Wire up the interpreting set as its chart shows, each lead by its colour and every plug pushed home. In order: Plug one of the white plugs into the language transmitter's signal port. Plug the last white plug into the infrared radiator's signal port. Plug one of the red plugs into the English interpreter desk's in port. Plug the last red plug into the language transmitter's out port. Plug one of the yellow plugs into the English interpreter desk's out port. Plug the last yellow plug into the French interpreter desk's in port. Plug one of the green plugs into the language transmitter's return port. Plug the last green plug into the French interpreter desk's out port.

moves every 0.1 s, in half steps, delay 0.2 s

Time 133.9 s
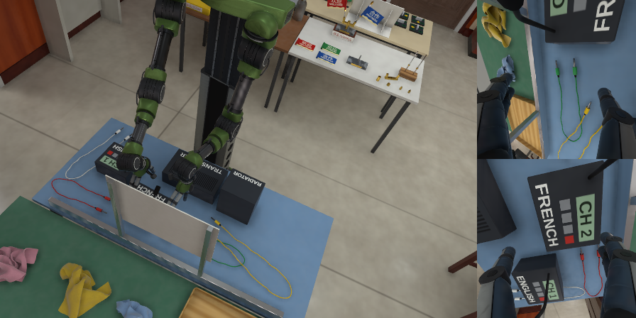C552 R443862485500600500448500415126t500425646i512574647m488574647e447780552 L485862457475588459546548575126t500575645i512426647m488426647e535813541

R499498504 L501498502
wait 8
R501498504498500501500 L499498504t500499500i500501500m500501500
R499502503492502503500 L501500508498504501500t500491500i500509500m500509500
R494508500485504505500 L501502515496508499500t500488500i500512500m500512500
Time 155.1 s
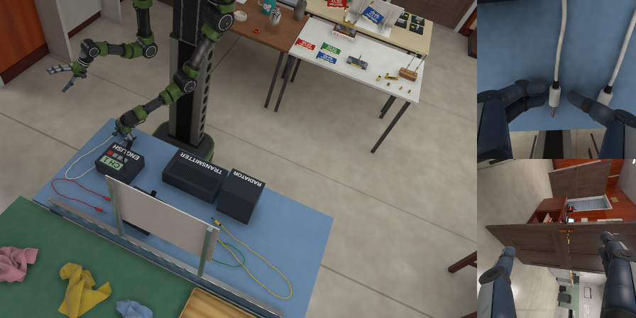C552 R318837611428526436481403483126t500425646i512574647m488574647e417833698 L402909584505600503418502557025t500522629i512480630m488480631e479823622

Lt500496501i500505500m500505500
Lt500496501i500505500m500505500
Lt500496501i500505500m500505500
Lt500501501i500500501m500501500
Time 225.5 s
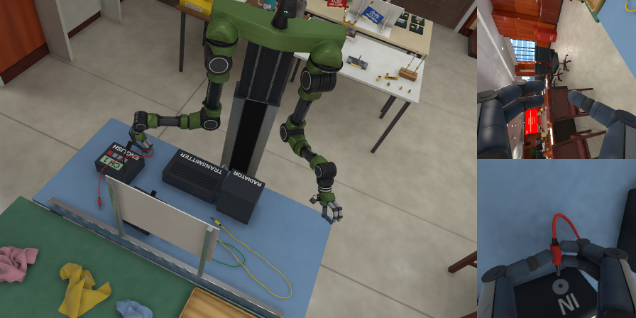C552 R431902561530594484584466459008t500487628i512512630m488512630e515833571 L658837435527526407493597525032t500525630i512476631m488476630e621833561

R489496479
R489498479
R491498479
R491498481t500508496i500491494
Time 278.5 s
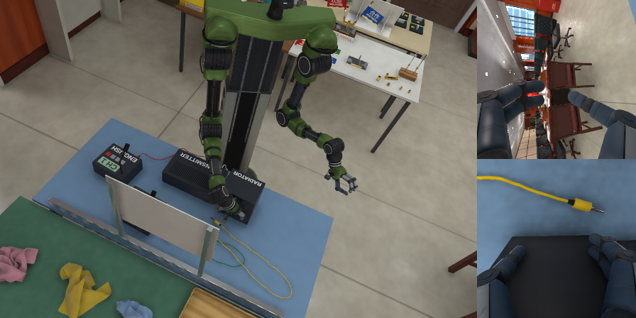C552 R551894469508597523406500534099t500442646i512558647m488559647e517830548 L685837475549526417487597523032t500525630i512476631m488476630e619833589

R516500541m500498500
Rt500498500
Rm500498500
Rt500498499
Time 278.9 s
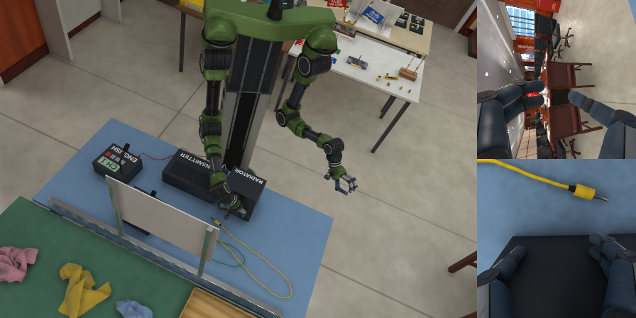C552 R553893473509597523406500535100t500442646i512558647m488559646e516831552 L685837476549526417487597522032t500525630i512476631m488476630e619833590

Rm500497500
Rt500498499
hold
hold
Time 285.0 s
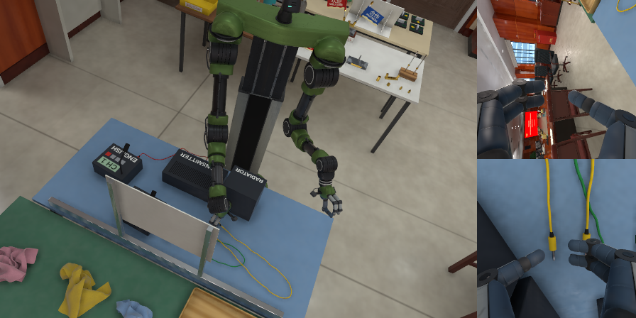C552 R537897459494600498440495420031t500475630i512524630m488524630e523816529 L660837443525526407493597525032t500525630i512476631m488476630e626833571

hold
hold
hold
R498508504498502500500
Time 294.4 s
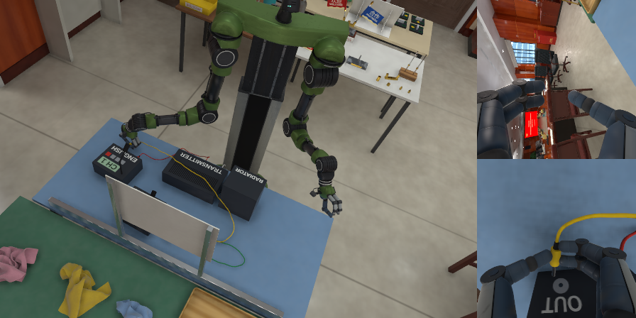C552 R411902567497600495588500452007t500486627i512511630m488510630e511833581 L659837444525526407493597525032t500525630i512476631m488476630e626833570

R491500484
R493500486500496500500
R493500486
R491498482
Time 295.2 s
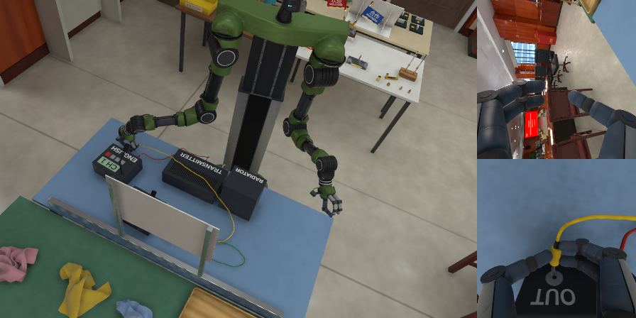C552 R408902562497600495592500461007t500487627i512512631m488510630e507832580 L660837444524526407493597525032t500525630i512476631m488476630e626833570

R489498484
Rt500508496i500489495m500493496
hold
hold
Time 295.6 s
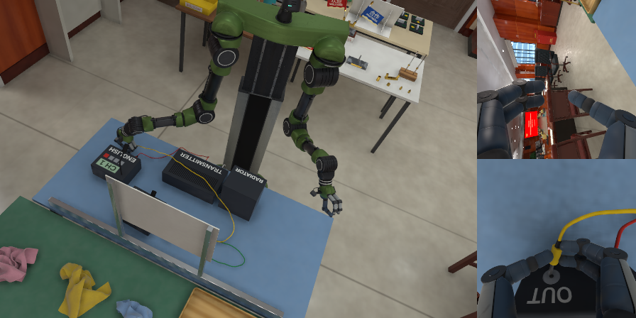C552 R407902560497600495592500461007t500487627i512513631m488510630e506832580 L660837444525526407493597525032t500525630i512476631m488476630e626833570

hold
R500498500
R504498508498498502500
R504500512498492502500
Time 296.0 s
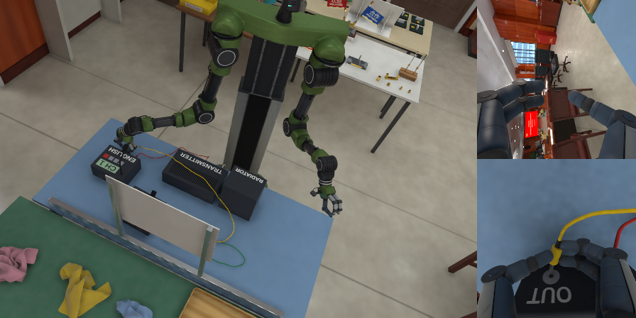C552 R407902559497600495592500460007t500487627i512513631m488510630e506832579 L660837444525526407493597525032t500525630i512476631m488476630e626833570

R503500514498484502500
R501500516498476504500t500505498i500492496m500495497
R499500514496470506500
R498500512494472506500
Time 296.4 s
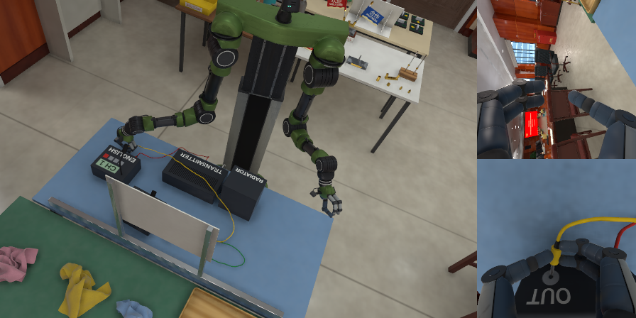C552 R407902561496600493594501466006t500487627i512512631m488510630e508832580 L660837443525526407493597525032t500525630i512476631m488476630e626833570

R498500510496478504500
R500500506498488502500
R500500502498494502500
hold
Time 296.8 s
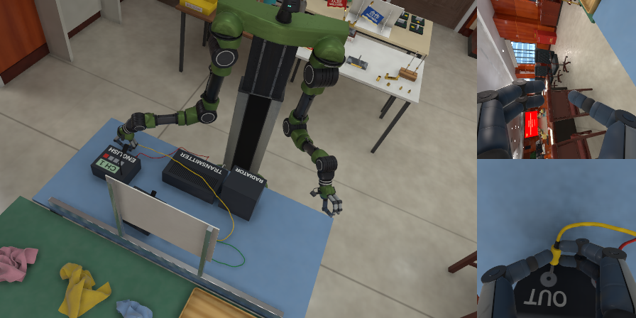C552 R406902563495599490598503481007t500487627i512512631m488510630e510833581 L660837444525526407493597525032t500525630i512476631m488476630e626833570

hold
hold
hold
hold
R504498504
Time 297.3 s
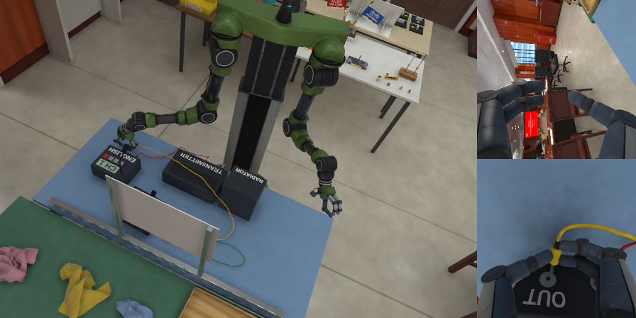C552 R406902562495599489598503482007t500487627i512512631m488510630e510833582 L659837444525526407493597525032t500525630i512476631m488476630e626833570

hold
hold
hold
R496494500
R490490496
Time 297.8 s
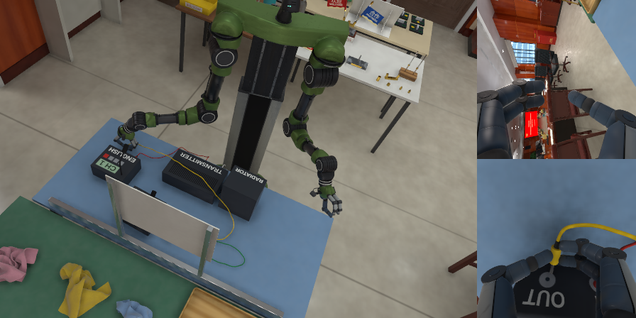C552 R407902563495599489598503482007t500487627i512512631m488510630e511833582 L659837444525526407493597525032t500525630i512476631m488476630e626833570

R488490492
R490496488
R493498484
R491498482
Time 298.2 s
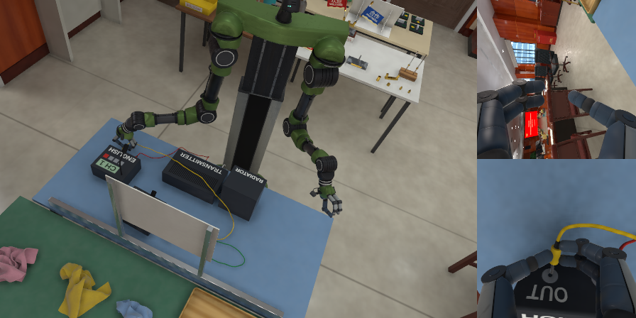C552 R405901561495599489598503482007t500487627i512512631m488510630e509833581 L659837444525526407493597525032t500525630i512476631m488476630e626833570

R491498482
R493500484t500507496
R496498488t500506497
R496498492500500500500t500507496
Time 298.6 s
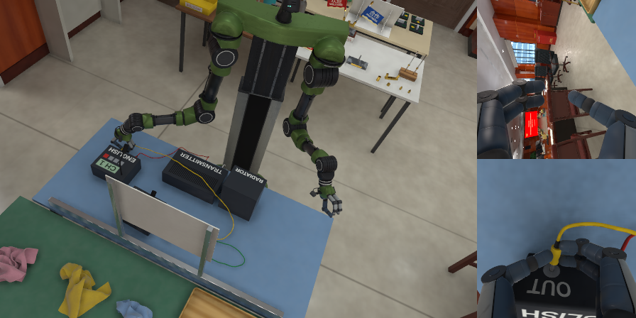C552 R403901558495599490598503482007t500487627i512512632m488510630e507832580 L659837444525526407493597525032t500525630i512476631m488476630e626833570

Rt500508496i500490495m500494497
Rt500509495i500490494m500493496
R500498500
Rt500507497i500492496m500495497
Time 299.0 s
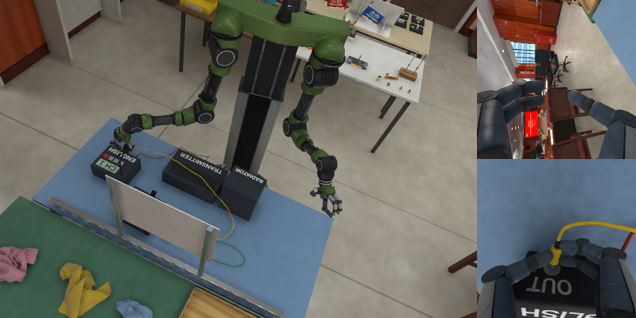C552 R403901557495599490598503482007t500487627i512512631m488510630e506832580 L659837444525526407493597525032t500525630i512476631m488476630e626833570

Rt500502499i500497499m500498499
Rt500499500i500501500m500501500
Rt500498500i500502500m500502500
Rt500497500i500503500m500504500
Rt500496500i500504499m500505500
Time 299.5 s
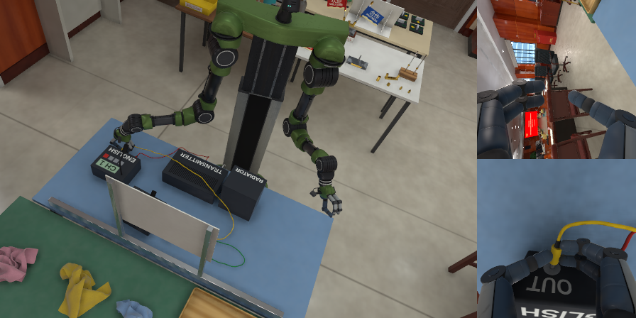C552 R403901557495599490598503482009t500486627i512514632m488511630e506832580 L659837444525526407493597525032t500525630i512476631m488476630e626833570

Rt500494501i500506499m500507500
Rt500496502i500504499
R502498504500502500500t500499501i500502499
R506500512500512500500t500500501
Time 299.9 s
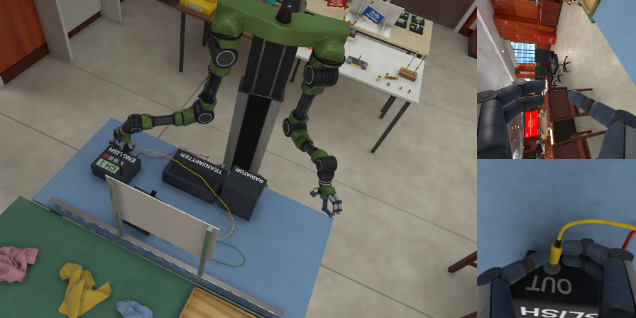C552 R403901557495599490598503482021t500480628i512519631m488517631e506832580 L659837444525526407493597525032t500525630i512476631m488476630e626833570

R509500520500520500500i500499500
R509502518500518500500
R506500510500510500500
hold
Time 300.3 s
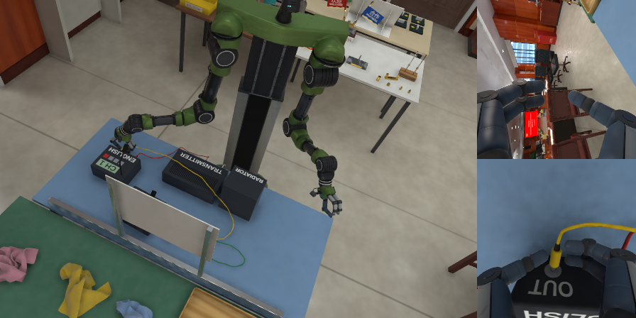C552 R404901559494599490596503474021t500480629i512519631m488518631e507832580 L659837444525526407493597525032t500525630i512476631m488476630e626833570

hold
hold
R500502498500512500500
R500506496500522500500
R500506496500520500500
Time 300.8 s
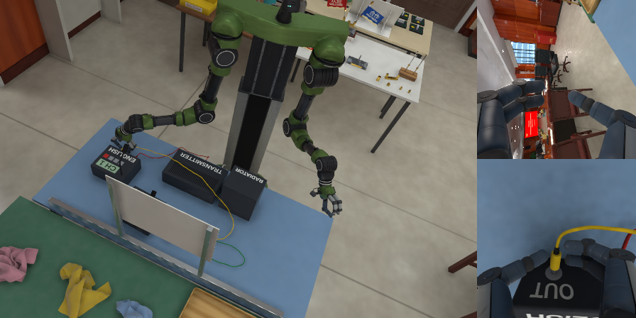C552 R404901560494599490596503472021t500480629i512518631m488518631e507832580 L659837444525526407493597525032t500525630i512476631m488476630e626833570

R500502500500512500500
hold
R502498502
hold
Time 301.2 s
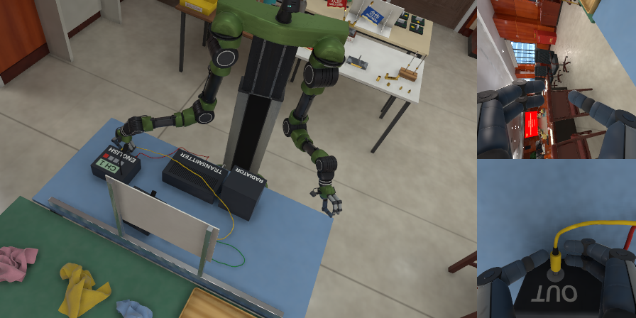C552 R404902559493599491593503462021t500480629i512518631m488518631e506832580 L659837444525526407493597525032t500525630i512476631m488476630e626833570

Rt500504500i500496500m500496500
Ri500495500m500495500
Rt500504500i500495500m500495500
Rt500499500i500495500m500495500
Rt500499500i500495500m500495500
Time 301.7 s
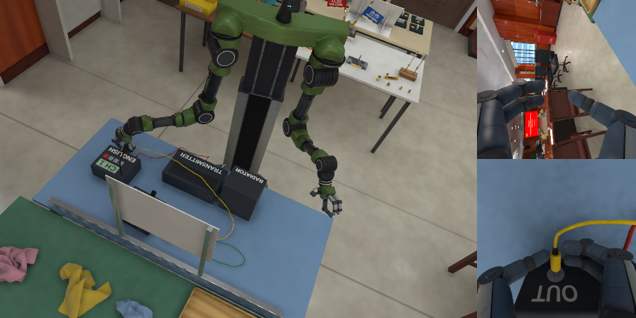C552 R404902559493599491592503462015t500483629i512515631m488515631e506832580 L659837444525526407493597525032t500525630i512476631m488476630e626833570

Ri500495500m500495500
Ri500495500m500501500
R500498502i500495499
R498498500t500501499i500499499m500498499
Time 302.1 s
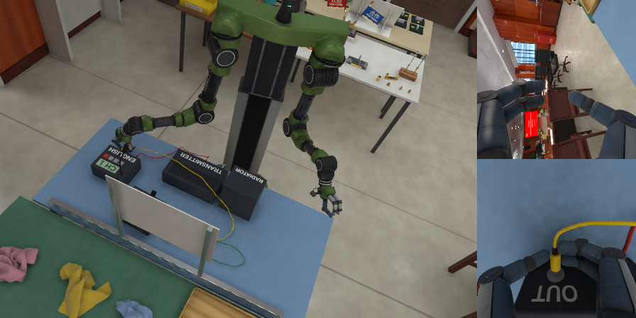C552 R404902559493599491592503462011t500482629i512509631m488511631e506832580 L659837444525526407493597525032t500525630i512476631m488476630e626833570

R496498492t500505498i500498498m500494498
R493498484t500508496i500496497m500492497
R489498476t500508496i500495497m500493497
R485498469i500494497
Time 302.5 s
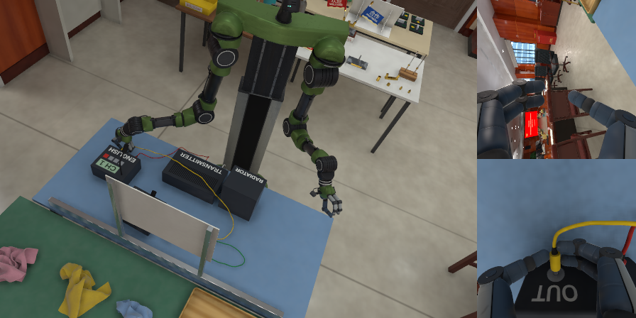C552 R404902558493599491592503462009t500483629i512508630m488511631e505832579 L659837444525526407493597525032t500525630i512476631m488476630e626833570

R483496465
R483496465
R487496471
hold
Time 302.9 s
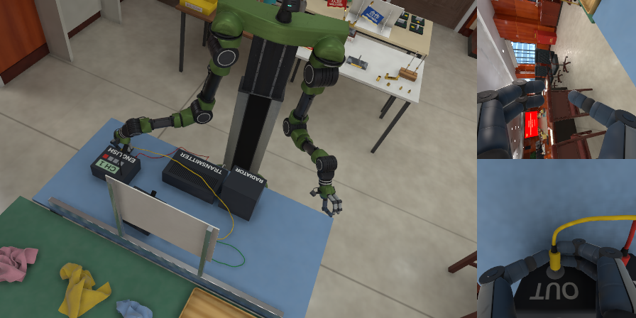C552 R402903555493599491592503462008t500484628i512507630m488510631e502831578 L659837444524526407493597525032t500525630i512476631m488476630e626833570

hold
hold
R502496496
R504496500
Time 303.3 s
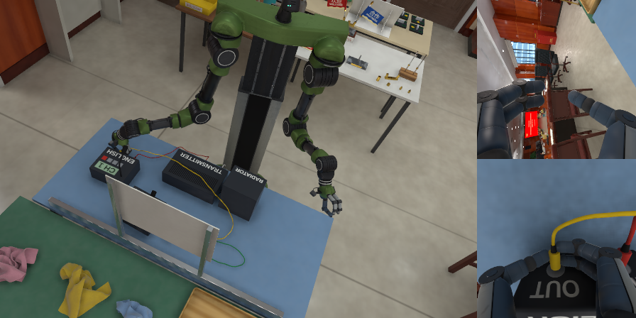C552 R401903553493599491592503462008t500484628i512507630m488510631e501831577 L659837444525526407493597525032t500525630i512476631m488476630e626833570

R506496504
R508496508
hold
hold
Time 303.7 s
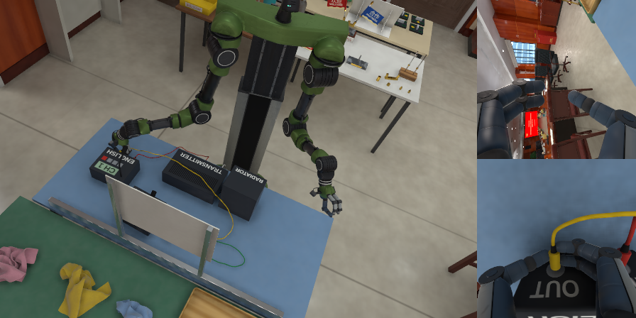C552 R401903553493599491593503462008t500483629i512507630m488510631e502831578 L659837444525526407493597525032t500525630i512476631m488476630e626833570

hold
hold
Rt500504498i500498499m500497498
Rt500499500i500499500m500499500
Rt500498500i500501500m500501500
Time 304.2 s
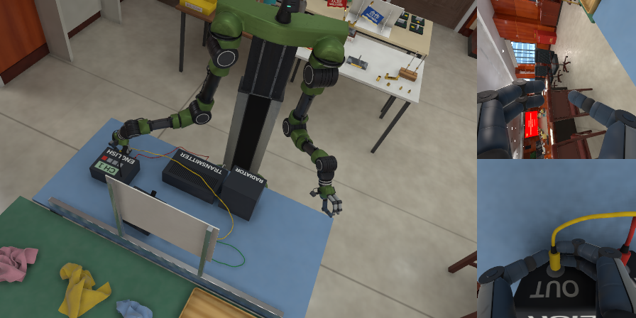C552 R401903553493599491593503462008t500483629i512507630m488510631e502831578 L659837444525526407493597525032t500525630i512476631m488476630e626833570

Rt500497500i500503500m500503500
Rt500497500i500504500m500504500
Rt500496500i500509500m500507500
Ri500509500
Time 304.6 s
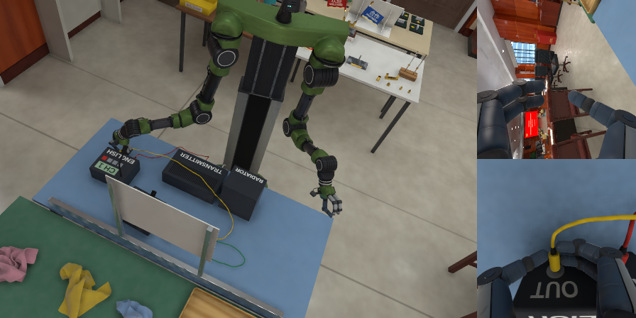C552 R401902554493599491592503462014t500480629i512509631m488513631e502831578 L659837444525526407493597525032t500525630i512476631m488476630e626833570

Rt500501500
R502498506500502500500t500503500
R504496512500508500500m500501499
R503496516500510500500
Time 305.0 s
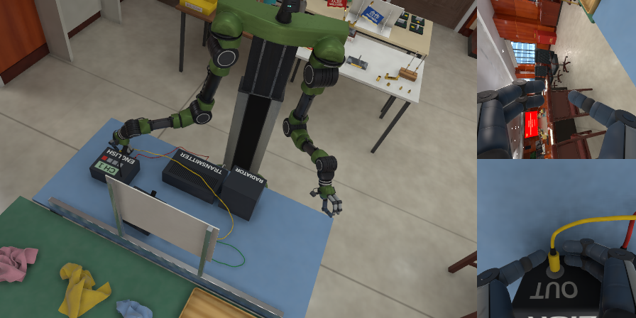C552 R401902554493599491592503462022t500479629i512518631m488518631e502832578 L659837444525526407493597525032t500525630i512476631m488476630e626833570

hold
hold
hold
hold
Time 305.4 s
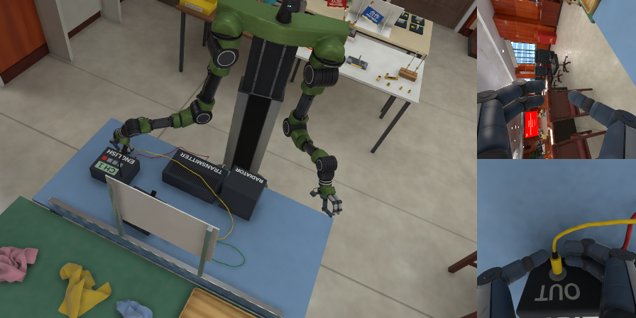C552 R402902556493599492591503458021t500480629i512518631m488519630e503832578 L659837444525526407493597525032t500525630i512476631m488476630e626833570

R496498494
R492498490
hold
R498500496
hold
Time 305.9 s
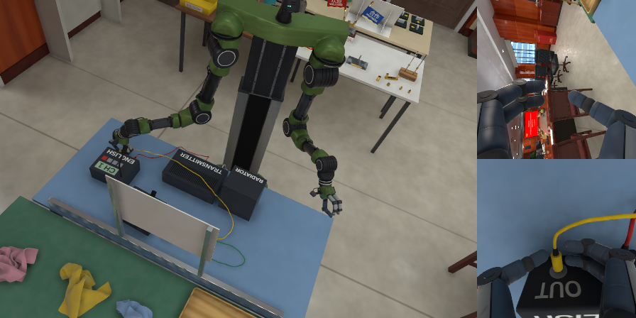C552 R401902554493599491591503458021t500480629i512518631m488519630e501831578 L659837444525526407493597525032t500525630i512476631m488476630e626833570

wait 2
Rt500505500i500495500m500495500
hold
Rt500505500i500495500
Ri500495500m500495500
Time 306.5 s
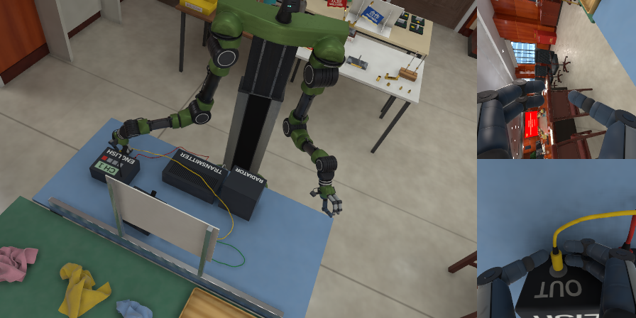C552 R401902554493599491591503458016t500483629i512516631m488517630e501831578 L659837444525526407493597525032t500525630i512476631m488476630e626833570

Rt500499500i500495500m500500501
Ri500495500
Ri500495500m500501500
Rt500501500i500499500m500499500
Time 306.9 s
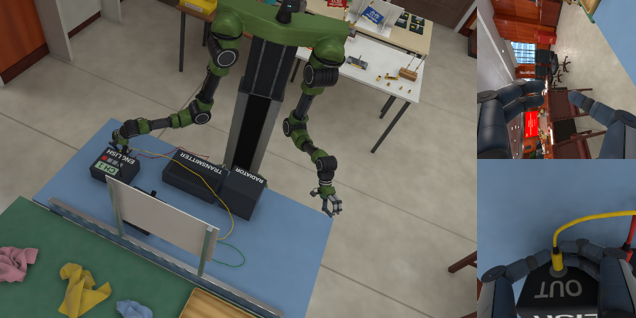C552 R401902554493599491591503458011t500484630i512510631m488514631e501831578 L659837444525526407493597525032t500525630i512476631m488476630e626833570

R498498498t500504498i500498498m500496498
R496498494t500507496i500497497m500494497
R493498486
R489498480t500506497i500496498
R487496473t500507497i500495498m500495498
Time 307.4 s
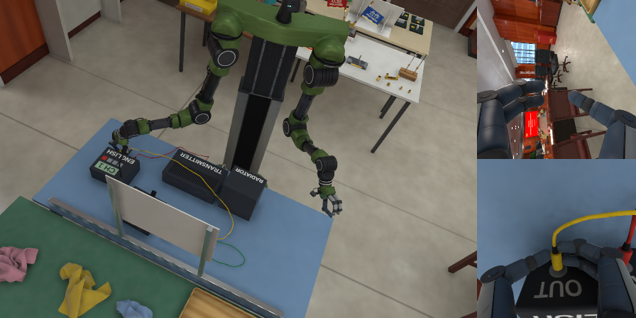C552 R400902554493599492591503458009t500485629i512508630m488513630e501831577 L659837444525526407493597525032t500525630i512476631m488476630e626833570

R487496473t500507496m500494497
R489496478i500494497
Rt500507496
hold
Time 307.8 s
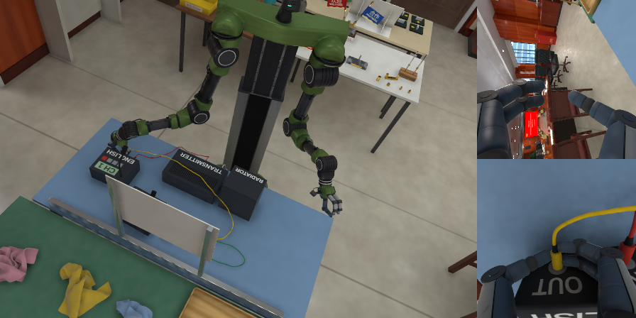C552 R399903551493599492591503458008t500486628i512508630m488513630e498831576 L659837444524526407493597525032t500525630i512476631m488476630e626833570

hold
R498496494
R500496498
R502496502
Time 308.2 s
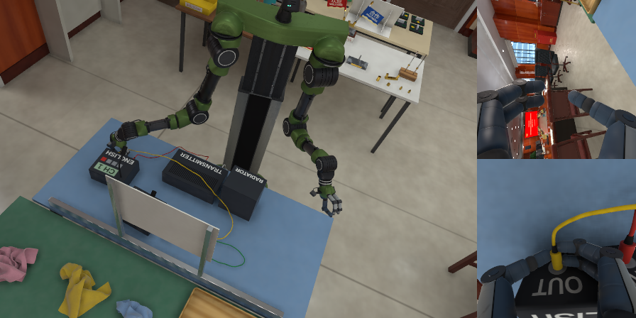C552 R399903550493599492591503458008t500485628i512508630m488513630e498830576 L659837444525526407493597525032t500525630i512476631m488476630e626833570

R504496506
R506496508
hold
hold
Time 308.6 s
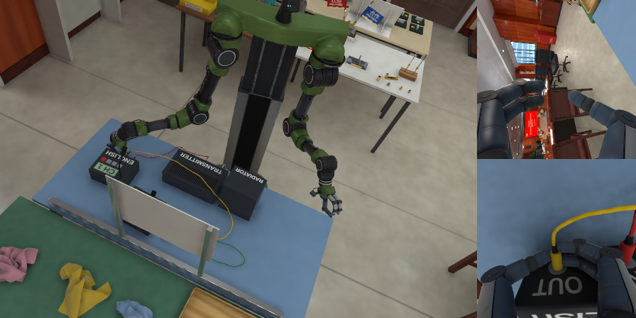C552 R399903550493599491591503458008t500485628i512508630m488513630e499831576 L659837444525526407493597525032t500525630i512476631m488476630e626833570

hold
Rt500506497i500496498m500495498
Rt500502499i500499499m500498499
Rt500499500i500501500m500501500
Rt500498500i500502500m500502500
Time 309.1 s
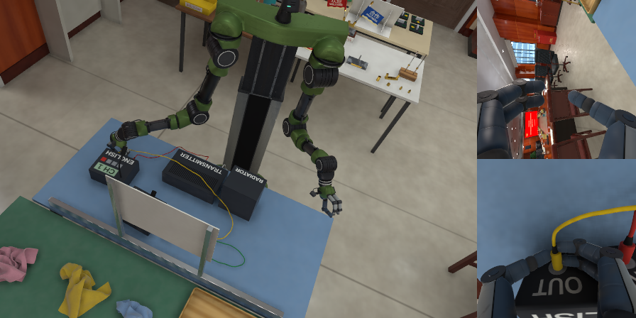C552 R399902550493599491591503458008t500485629i512508630m488513630e499831576 L659837444525526407493597525032t500525630i512476631m488476630e626833571

Rt500497500i500503500m500503500
Rt500496500i500504500m500504500
Rt500490500i500513500m500508500
Rt500493500i500512500m500507500
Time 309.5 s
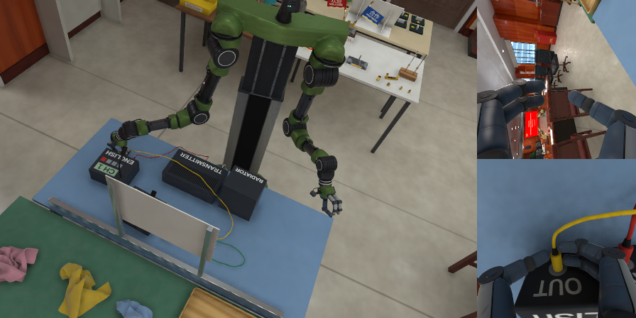C552 R399902551493599491591503458015t500482629i512511630m488516631e499831577 L659837444525526407493597525032t500525630i512476631m488476630e626833570

Rt500496500
hold
Ri500502500m500501500
Rm500501500
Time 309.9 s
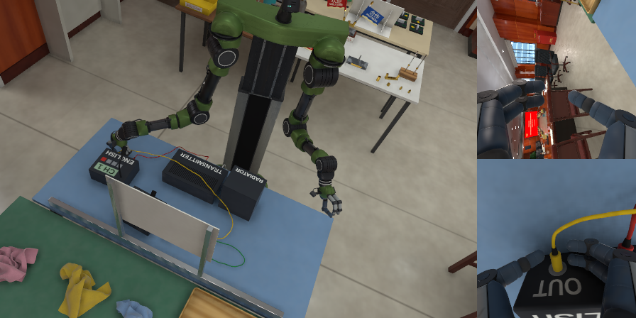C552 R399902551493599492591503458031t500475629i512523630m488523631e499831576 L659837444525526407493597525032t500525630i512476631m488476630e626833570

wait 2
R504488504 L500498502500504496500
R506476508 L498498500500506494500
R508458512 L496496498500512488500
R507446516498502500500 L494496496501516482500
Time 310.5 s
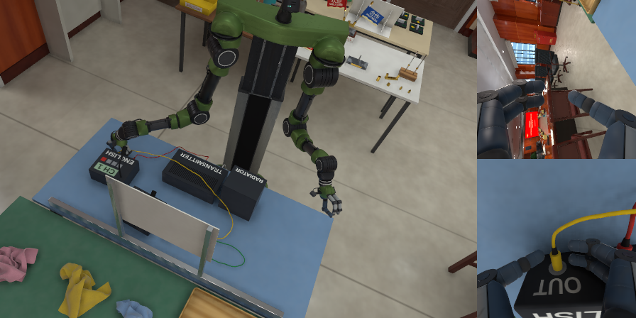C552 R400901552493599492591503458032t500475629i512524631m488524631e500831577 L659837444523526406495597525032t500525630i512476631m488476630e626833571

R514438513492508500500 L492494496501522476500
R520438505484514497500 L490494496501524474500
R526442491476522495500 L490494496501526472500
R529446481468528495500 L490492494501526472500
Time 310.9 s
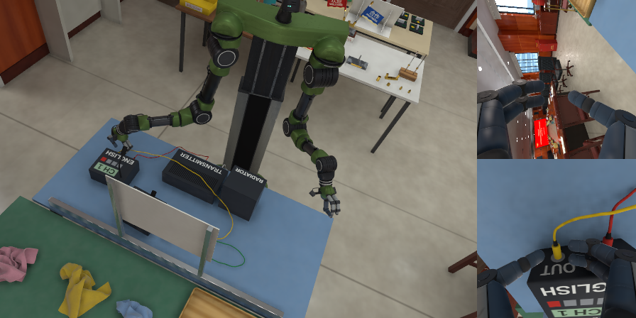C552 R402891553493599488589501454032t500475629i512524631m488524631e504832578 L657836442515524404511596526032t500525630i512476631m488476630e626833571

R533452471464530493500 L488492494501526472500
R535454463462532492500 L488492494501526472500
R540454458462532490500 L488492494501526472500
R542456452462532490500 L488492494501526472500
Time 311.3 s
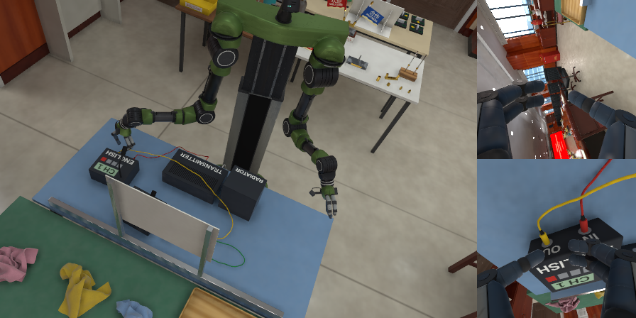C552 R407882548492595469579487441032t500475629i512524631m488524631e508832580 L655835441504523403531592523032t500525630i512476631m488476630e626833570

R544456448462532490500 L488492494501524472500
R546460446462532490500 L488492494501524472500
R546460444462532490500 L488492494501526472500
R546462442464532489500 L488492494501526472500
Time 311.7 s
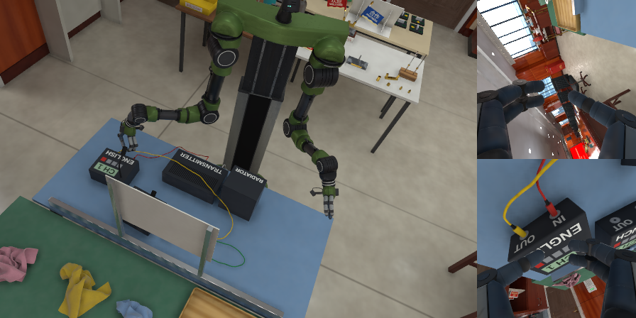C552 R414875539489586451565469431032t500475629i512524631m488524631e513833581 L652834439493524403550585518032t500525630i512476631m488476630e626833569

R544460440464532489500 L488492494501526472500
R545462438464532489500 L488492494501524472500
R545460438462532488500 L486492493501526470500
R545460436462532488500 L486492493501526470500
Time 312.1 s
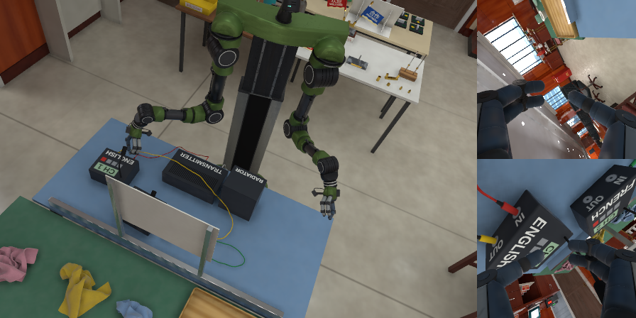C552 R422868527482575436548450428032t500475629i512524631m488524631e518833583 L650833438482527405566575509032t500525630i512476631m488476630e627833568

R545458434462532488500 L486492493501526472500
R543456434465532487500 L486492493501524472500
R543456432465532487500 L486492493501524472500
R543454432463532486500 L486492493501524470500
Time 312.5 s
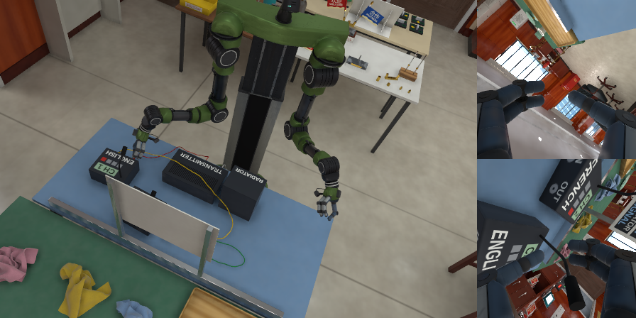C552 R429860515473561425530432433032t500475629i512524631m488524631e523833586 L647832436473532409578562499032t500525630i512476631m488476630e627833565

R543454432463532486500 L486492493501526472500
R541450432463532484500 L486492493501526472500
R541450430463530484500 L486492493501526472500
R539452431465530483500 L486492493501524470500
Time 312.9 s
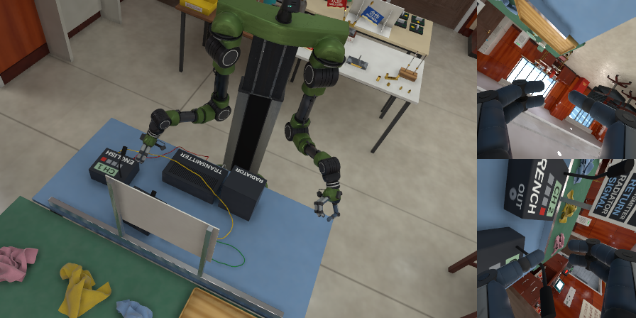C552 R436852502462547420511417446032t500475629i512524631m488524631e526833589 L644831435466538414587547486032t500525630i512476631m488476630e628833563

R539452433465530485500 L486492493499524470500
R537452435465528485500 L486492493499524472500
R532458443469524487500 L486492493501522474500
R528464455474520487500 L488492496501520478500
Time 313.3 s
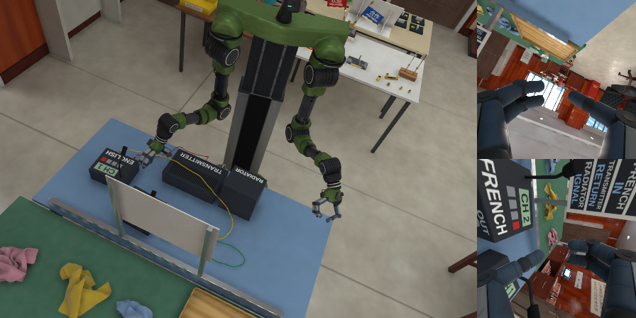C552 R443843490451534420494407464032t500475629i512524631m488524631e525833590 L642830434461545420591531473032t500525630i512476631m488476630e629833560

R519472469480514489500 L490494496501514484500
R513480480486508493500 L494496498500510488500
R506490490 L496496500
hold
